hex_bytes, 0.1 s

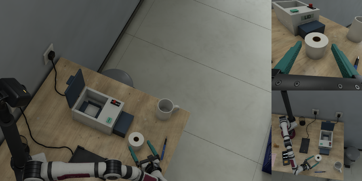R 192 1840 818, -34 34 88, 93 0 36, 80. Camera 2789, 8 85 52, 100 -9 0

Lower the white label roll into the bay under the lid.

7D380188C80B7F5816006
